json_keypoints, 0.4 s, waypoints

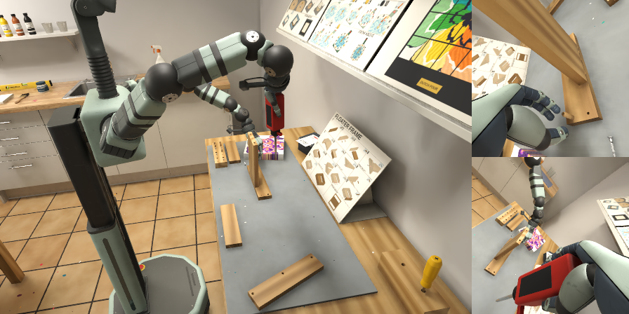R 514 -351 474, 5 6 -100, 35 94 7, 31, tips -7 17 101, 20 56 104, 5 64 105, -13 61 101. L 608 51 76, -1 0 -100, -35 94 0, 20, tips 13 -24 104, 20 -56 105, 5 -56 105, -8 -34 55. Base. Camera 185 -1081 816, 24 82 -53, 95 -32 -7
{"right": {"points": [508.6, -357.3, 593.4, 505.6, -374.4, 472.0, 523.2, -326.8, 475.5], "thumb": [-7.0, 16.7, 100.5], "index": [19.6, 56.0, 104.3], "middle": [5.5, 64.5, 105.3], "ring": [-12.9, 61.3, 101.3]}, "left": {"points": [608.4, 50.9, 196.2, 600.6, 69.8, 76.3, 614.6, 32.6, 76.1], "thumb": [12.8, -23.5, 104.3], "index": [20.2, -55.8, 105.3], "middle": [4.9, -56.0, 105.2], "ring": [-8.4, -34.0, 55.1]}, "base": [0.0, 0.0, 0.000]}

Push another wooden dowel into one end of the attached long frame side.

{"right": {"points": [507.7, -356.1, 594.7, 507.8, -366.4, 473.8, 520.2, -332.8, 476.3], "thumb": [16.1, 64.6, 77.6], "index": [16.9, 31.5, 92.3], "middle": [4.1, 42.9, 96.8], "ring": [-10.4, 52.0, 99.5]}, "left": {"points": [608.5, 52.9, 183.1, 600.3, 70.7, 63.1, 613.8, 33.9, 63.1], "thumb": [12.8, -23.9, 104.7], "index": [20.1, -55.9, 105.3], "middle": [4.8, -56.1, 105.2], "ring": [-8.3, -34.0, 53.5]}, "base": [0.2, 0.1, -0.001]}
